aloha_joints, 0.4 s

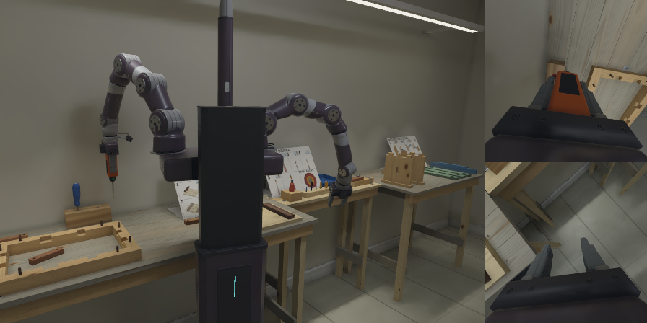R joints 93 63 29 70 69 29 38, 142 -631 896, 45 -12 -88, -26 -96 0, 55. L joints 34 32 18 103 3 26 67, 389 406 1077, 5 1 -100, -97 -24 -5, 46. Torso joints 887. Base. Camera -1187 311 1414, 93 -31 -20, -32 -95 2
[0.601, 0.554, 0.306, 1.789, 0.054, 0.451, 1.164, 0.49, 1.618, 1.099, 0.511, 1.219, 1.199, 0.512, 0.669, 0.59, 0.887, 0.000, 0.000, 0.000]

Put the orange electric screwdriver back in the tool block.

[0.726, 0.693, 0.247, 1.595, 0.068, 0.566, 1.045, 0.39, 1.618, 1.100, 0.510, 1.218, 1.198, 0.512, 0.671, 0.59, 0.887, 0.000, 0.000, 0.000]
